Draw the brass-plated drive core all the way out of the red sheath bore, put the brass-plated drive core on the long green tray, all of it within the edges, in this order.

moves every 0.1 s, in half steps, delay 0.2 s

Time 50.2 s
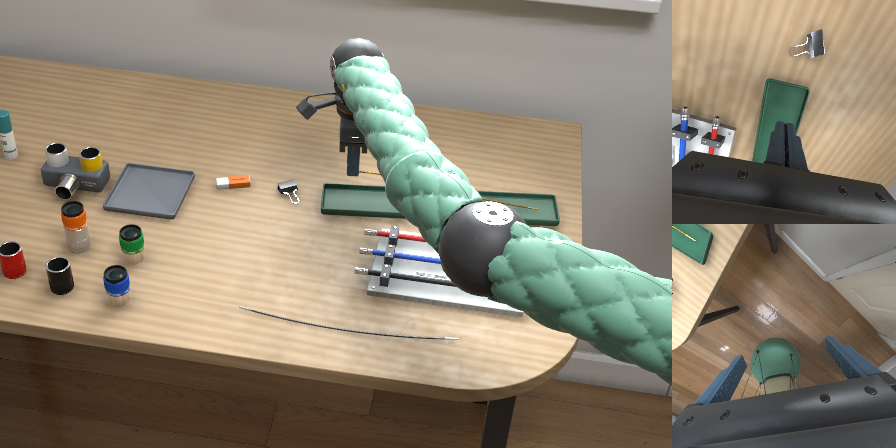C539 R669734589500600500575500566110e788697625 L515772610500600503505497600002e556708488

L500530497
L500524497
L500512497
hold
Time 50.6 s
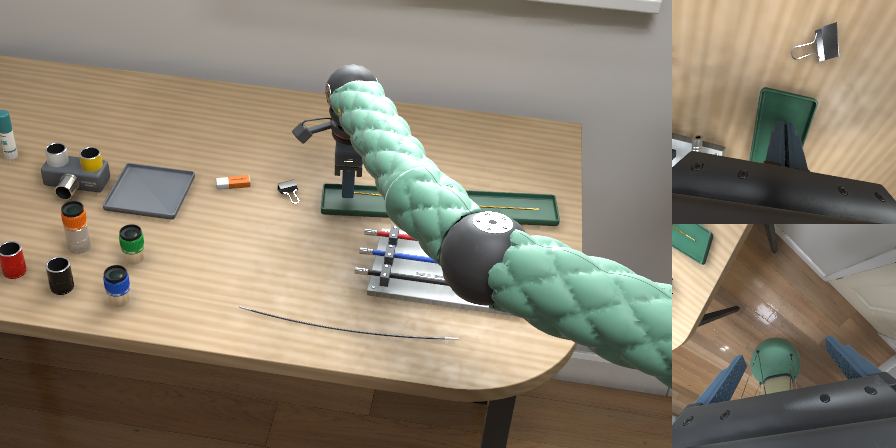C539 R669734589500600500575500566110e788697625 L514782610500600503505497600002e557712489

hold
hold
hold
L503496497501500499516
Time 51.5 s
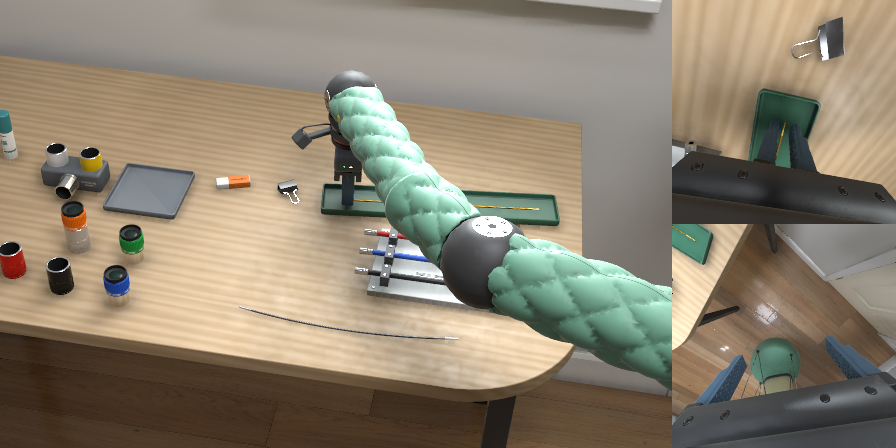C539 R669734589500600500575500566110e788697625 L514783610500600503505497600018e557712489

L501458496500500500516
L501432496
L501414496500500500513
L503406497e518466524
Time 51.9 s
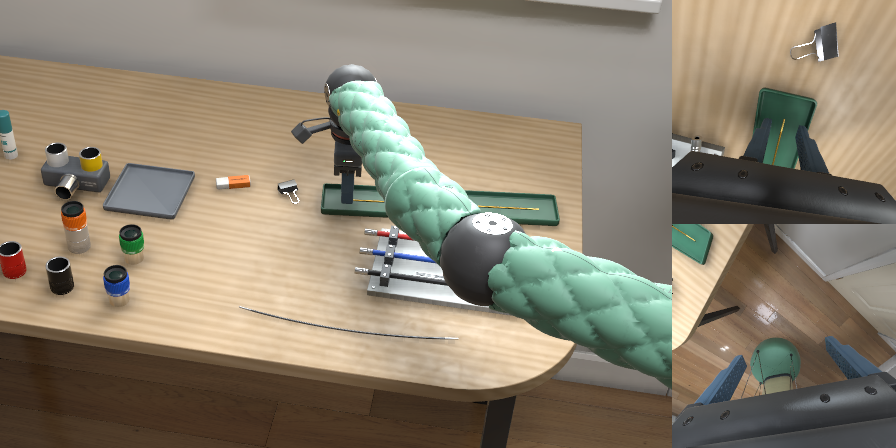C539 R669734589500600500575500566110e788697625 L514779610500600503505497600041e557710488

L503412497500500500506e520462526
L500432497
L500454497
L500478497
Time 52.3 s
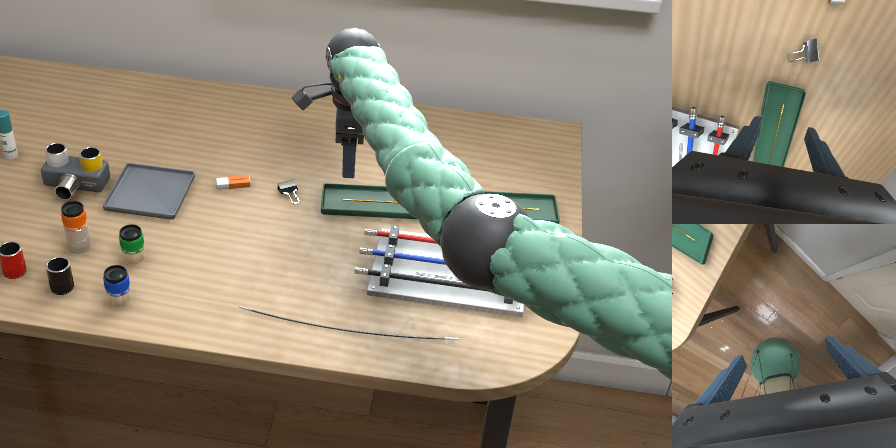C539 R669734589500600500575500566110e788697625 L514761610500600504505496600060e556701487

hold
hold
hold
hold
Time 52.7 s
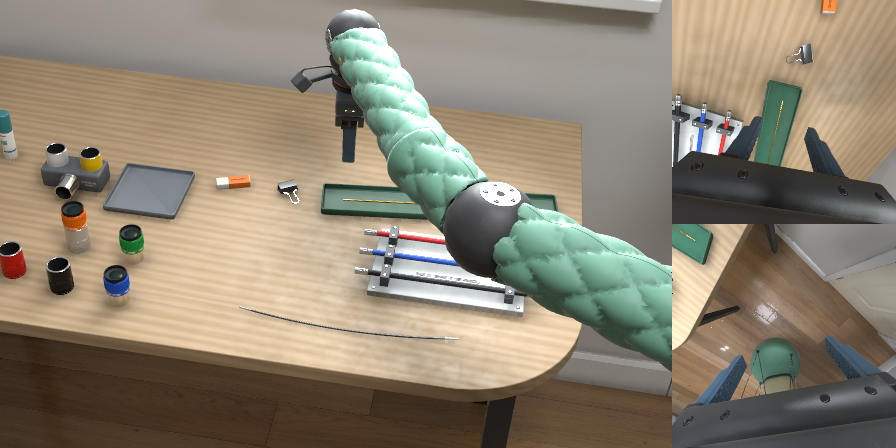C539 R669734589500600500575500566110e788697625 L514755611500600503505497600060e557698488

hold
hold
hold
hold
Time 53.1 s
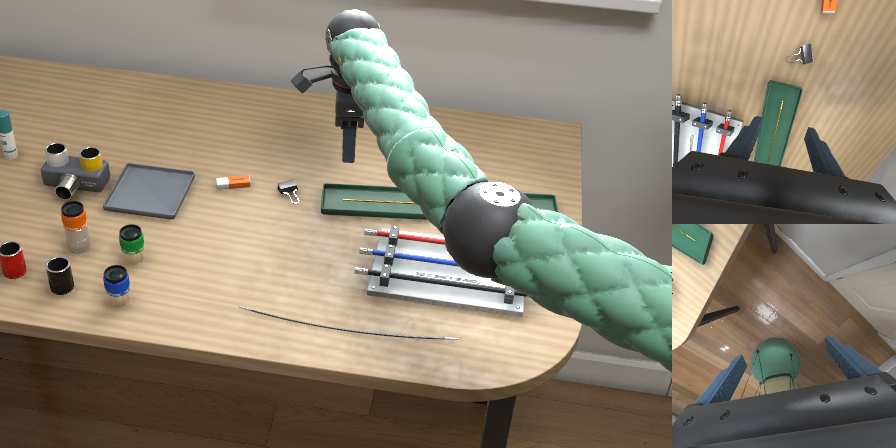C539 R669734589500600500575500566110e788697625 L514756610500600503505497600060e557698488

hold
L501496496
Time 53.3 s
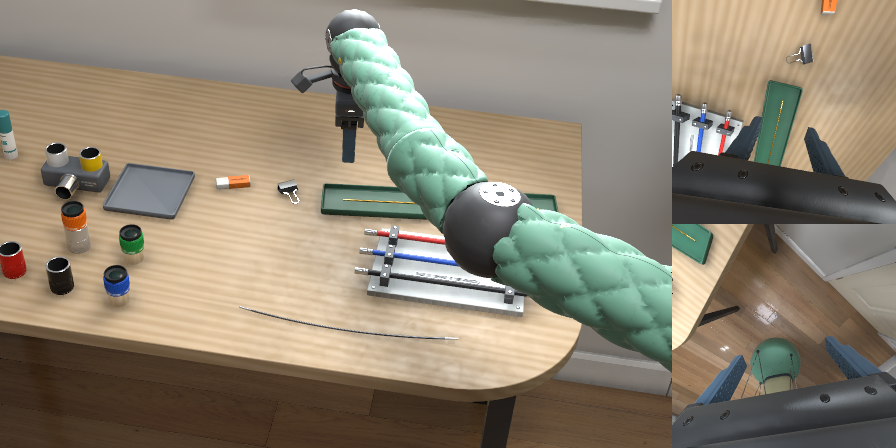C539 R669734589500600500575500566110e788697625 L514756610500600503505497600060e557698488

done
